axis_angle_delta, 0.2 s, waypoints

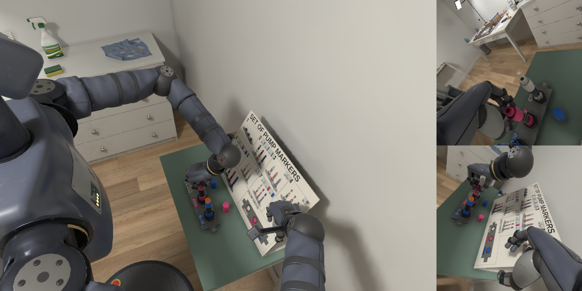R 519 -158 203, 0 0 -100, 34 94 0, 45, tips 15 16 124, 23 77 125, 6 77 125, -10 40 66, -22 40 60. L 401 127 122, -1 0 -100, 78 -62 -1, 12, tips 7 -33 122, 24 -63 125, 5 -58 124, -10 -43 56, -22 -42 51. Camera 243 -423 929, 26 63 -73, 91 -41 -3

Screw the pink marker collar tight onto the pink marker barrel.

right position: 0.0 0.1 0.0; thumb: 0.0 0.0 0.0; index: 0.0 0.0 0.0; middle: 0.0 0.0 0.0; ring: 0.0 0.0 0.0; little: 0.0 0.0 -0.1
left position: 0.0 0.0 0.0; gripper: 0.0; thumb: 0.4 -2.0 -0.6; index: -0.3 1.8 -0.6; middle: 0.1 0.9 -0.4; ring: 0.0 0.0 0.0; little: 0.0 0.0 0.0
